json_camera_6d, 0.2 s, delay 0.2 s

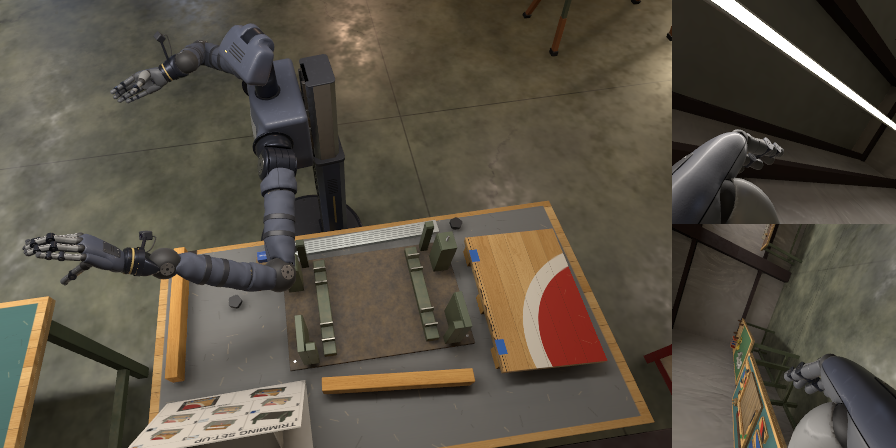R -676 -421 1339, -49 72 -50, -80 -15 58, 96, tips 15 -12 123, 21 106 124, 4 106 125, -13 107 122, -28 104 102. L -595 81 871, -91 37 -20, 14 71 69, 96, tips 15 12 123, 21 -106 124, 4 -106 125, -13 -107 122, -28 -104 102. Base. Camera 1339, -5 -51 -86
{"right": {"position": [-0.676, -0.421, 1.339], "rotation": [-0.342, -0.681, -0.648, -0.804, -0.145, 0.577], "gripper": 0.096, "thumb": [0.015, -0.012, 0.123], "index": [0.021, 0.106, 0.124], "middle": [0.004, 0.106, 0.125], "ring": [-0.013, 0.107, 0.122], "little": [-0.028, 0.104, 0.102]}, "left": {"position": [-0.595, 0.081, 0.871], "rotation": [-0.400, -0.600, 0.693, 0.136, 0.709, 0.692], "gripper": 0.096, "thumb": [0.015, 0.012, 0.123], "index": [0.021, -0.106, 0.124], "middle": [0.004, -0.106, 0.125], "ring": [-0.013, -0.107, 0.122], "little": [-0.028, -0.104, 0.102]}, "base": [0.000, 0.000, 0.000]}

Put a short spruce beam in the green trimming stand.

{"right": {"position": [-0.676, -0.421, 1.339], "rotation": [-0.342, -0.681, -0.648, -0.804, -0.145, 0.577], "gripper": 0.096, "thumb": [0.015, -0.012, 0.123], "index": [0.021, 0.106, 0.124], "middle": [0.004, 0.106, 0.125], "ring": [-0.013, 0.107, 0.122], "little": [-0.028, 0.104, 0.102]}, "left": {"position": [-0.622, 0.147, 0.934], "rotation": [-0.213, -0.942, 0.258, 0.276, 0.195, 0.941], "gripper": 0.096, "thumb": [0.015, 0.012, 0.123], "index": [0.021, -0.106, 0.124], "middle": [0.004, -0.106, 0.125], "ring": [-0.013, -0.107, 0.122], "little": [-0.028, -0.104, 0.102]}, "base": [0.000, 0.000, 0.000]}
